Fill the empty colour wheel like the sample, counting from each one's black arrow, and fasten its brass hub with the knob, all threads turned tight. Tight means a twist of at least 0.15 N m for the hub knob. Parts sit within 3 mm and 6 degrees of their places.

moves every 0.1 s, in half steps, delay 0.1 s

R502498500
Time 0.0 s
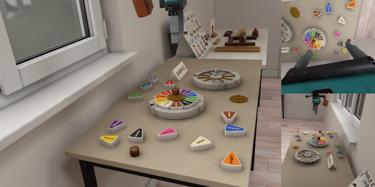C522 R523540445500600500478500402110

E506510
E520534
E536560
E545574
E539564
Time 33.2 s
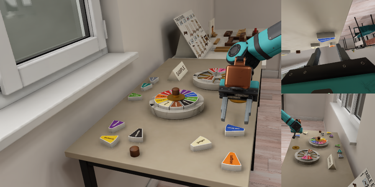C522 R558601424467558426592501461053

hold
R502500499
hold
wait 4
R501498502
hold
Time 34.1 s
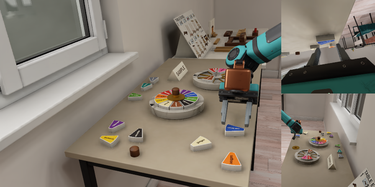C522 R558602424468557425592500461053

hold
hold
R503504497500500500517
R504512498
R504518498
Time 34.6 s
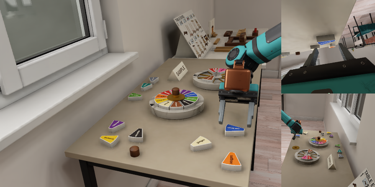C522 R558603424468557425592500461070

R502520499
R502518499
R501514497
hold
hold
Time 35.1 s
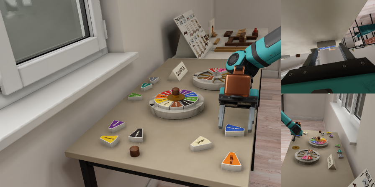C522 R558607424468557425592500461070

hold
hold
R502498499500500500475
hold
hold
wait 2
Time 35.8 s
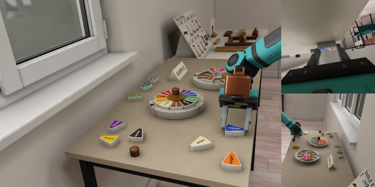C522 R558607424468557424592500461053

hold
R500490500501500502490
R500474500503500503500
R504456514509508496500
R508440536520520481500
R514440557529536466500
R514452573535550457500
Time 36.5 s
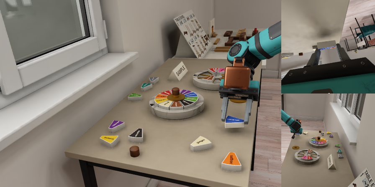C522 R559600428467564431589497455053

R515468578536560458500
R516478583538568463500
R515482586539574472500
R515486586541578482500
R514486585540580491500
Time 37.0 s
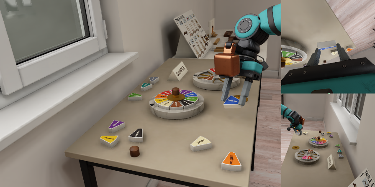C522 R562594445464587467557493418053

R515488587538582500500
R515486591534582507500
R516486594532584512500
R518486597527584518500
R519486598523584522500
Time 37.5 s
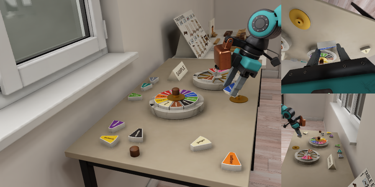C522 R565592464458590514500515401053

R522488599515582523500
R525490599508582521500
R527492601504580518500
R530494599501580511500
R529496598500582507500
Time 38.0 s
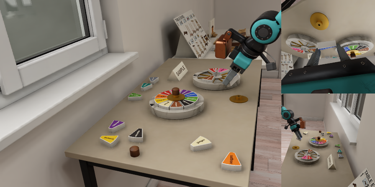C522 R569590485464582545442518420053

R533500597500586503500
R535500597503588500500
R537500595510588497500
R535500593517588498500
R535502591526586500500
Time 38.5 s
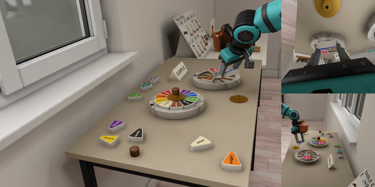C522 R576589506495581559406517470053

R533504591536582505500
R532506592543574511500
R528510586546564517500
R523518576543550518500
R516524556533534517500
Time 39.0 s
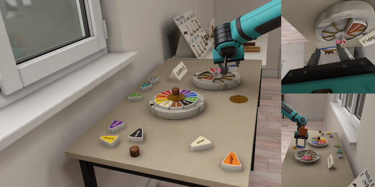C522 R582591525526564572404508528053

R511530532520518508500
R507524512
hold
R502504499
hold
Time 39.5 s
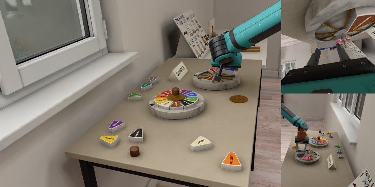C522 R584596531532557576408500539053

hold
hold
R500500496
R500504494502502499500
R500510494
R500514496
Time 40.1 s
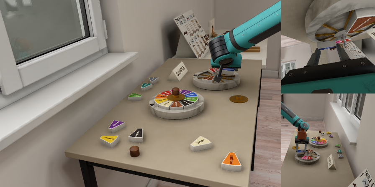C522 R584597531532557576408500539053

R501516497500500500500
R502516499
R502514499
R501510497
R503508497
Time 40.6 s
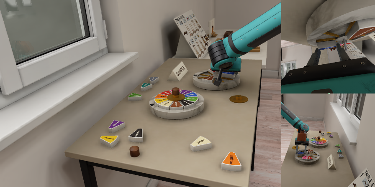C522 R584600531532557576408500539053

R501506497
hold
R501500497
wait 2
R501500497500500500510
R501500497500500500509
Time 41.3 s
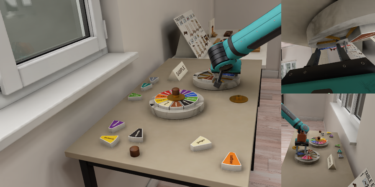C522 R584602531532557576408500539053

hold
hold
R502488499
R502470499501500502500
R495440498505500507500
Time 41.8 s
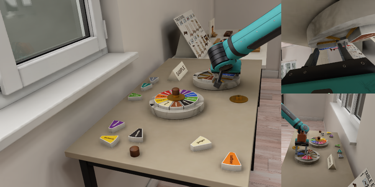C522 R584601531533557576408500539062

R484402494510500513500
R454386489512498517500
R416392482509496516500
R380418473504494514500
R358448467500492511500
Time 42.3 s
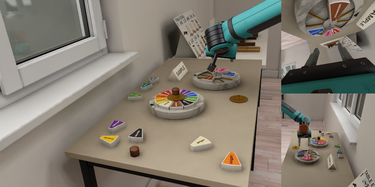C522 R574582529526555579408489538062

R346474462496492510500
R344492461494492507500
R341506461491494504500
R344516461490496502500
R345522462489498500500
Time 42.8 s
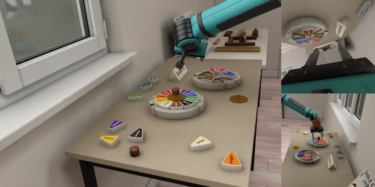C522 R541578521520559578407486534062

R347528460491502499500
R347536461490504497500
R349542461490504495500
R355548462489506494500
R361556463489506494500
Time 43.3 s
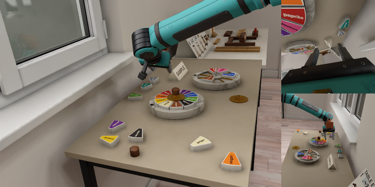C522 R508586513523565573407491537062

R377562468491506493500
R402568474491504495500
R436562482493502494500
R467548489496500495500
R489530494498500496500
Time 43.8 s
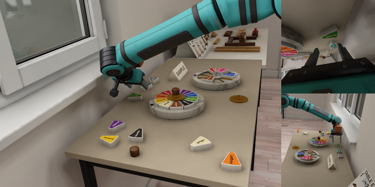C522 R486600507529568567409498541062

R499514498499500498500
hold
hold
hold
hold
R502504499500500500521
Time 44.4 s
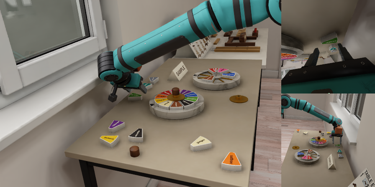C522 R485603507530568567409500541062

R502510499
R502518499
R502520499
R502518499
R502512499
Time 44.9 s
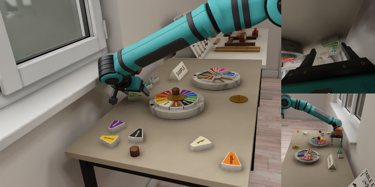C522 R485606507530568567409500541083

hold
R501500497
hold
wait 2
R502498499498500501463
hold
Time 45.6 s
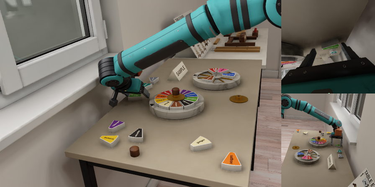C522 R485608507530568567409500541083

hold
hold
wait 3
R502496499502500499490
R502494499
R502480499500500500500
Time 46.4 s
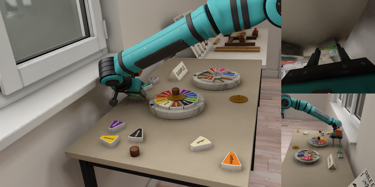C522 R485608507530568567409500541053

R506462499496496500500
R529446502482484493500
R555440506462468484500
R575446510450452479500
R587458512445438481500
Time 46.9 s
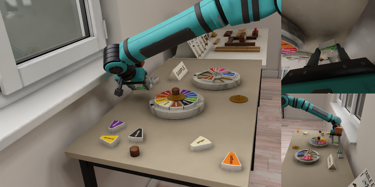C522 R490599508527575560405510529053

R588470512448428489500
R589474513451422497500
R590476512460420505500
R591476514469418509500
R591478514477418511500
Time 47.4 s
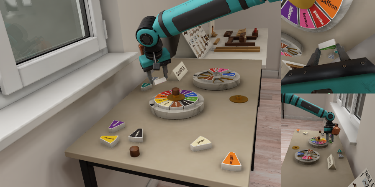C522 R509594511504592539406516471053

R591480514484420513500
R593482514487422511500
R594482515490424510500
R596484516491426508500
R598486514490426507500
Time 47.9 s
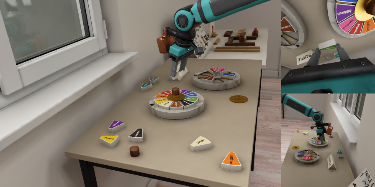C522 R529590515478595522437504422053

R600488512487426507500
R600490510483426507500
R598490510479424513500
R597492508479422521500
R595494509481422532500
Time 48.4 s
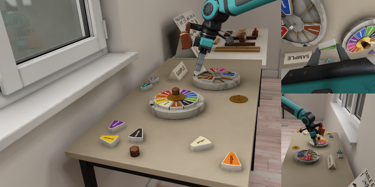C522 R550588518466594496487491401053

R595496510485426541500
R593502511493432552500
R589510512500440559500
R578522510505454556500
R563534508507468546500
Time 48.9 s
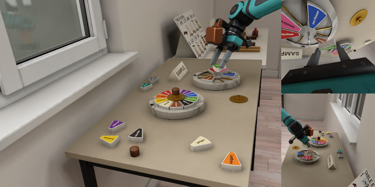C522 R569589520445577468541491409053

R539538506504482529500
R520536502499490513500
R506522497
hold
hold
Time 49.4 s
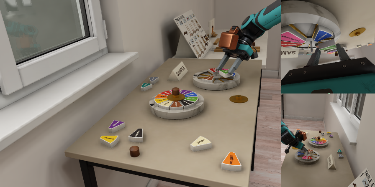C522 R576596521437568462552500414053

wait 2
R502500501
R502504501
R502510501
R503514499
R502516497
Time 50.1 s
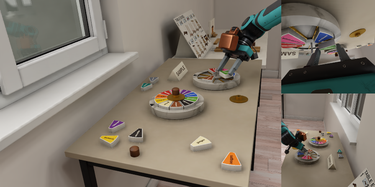C522 R576597522437568462552500414053

R502516497
R501514498
R501512498
R501508498
R501506498
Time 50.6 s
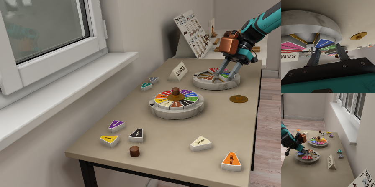C522 R576601522437568462552500415053

R501502498
hold
hold
R503500499500500500510
R501500498500500500508
hold
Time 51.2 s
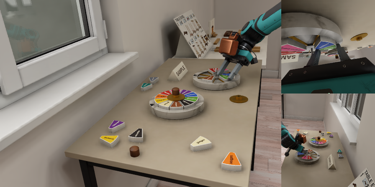C522 R576602522437568462552500414061

hold
R502488497
R501472498502500501500
R494456480508494498500
R481446446518486494500
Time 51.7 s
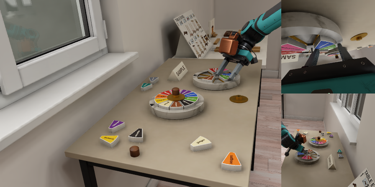C522 R576601522437568462552500414061

R465450408527476491500
R455462379535468487500
R450476366538462485500
R447486364540460485500
R446492363538458488500
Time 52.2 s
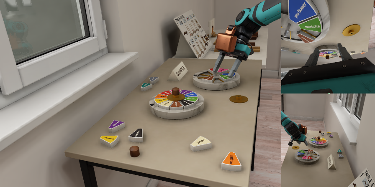C522 R569593503449579466566511426061

R446494360538456491500
R444496359536452490500
R445498358536450492500
R443502359533446492500
R445504360529444490500
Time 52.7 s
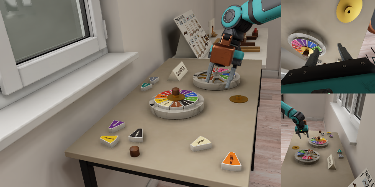C522 R557592474466591477588522457061

R445506360526442490500
R445506359524440487500
R445508359522440486500
R444512360523438484500
R443516363522440487500
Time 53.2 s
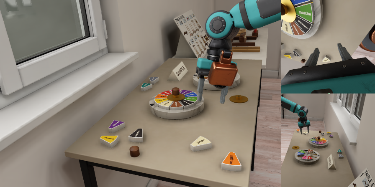C522 R545594444482597485598518502061

R444522364522440486500
R449528378519448488500
R457536396516456490500
R471538428512468492500
R485538457506482492500
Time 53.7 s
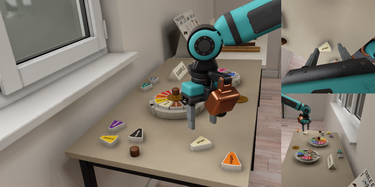C522 R533599417496600498590505543061

R494528481
R499516495499498497500
hold
hold
hold
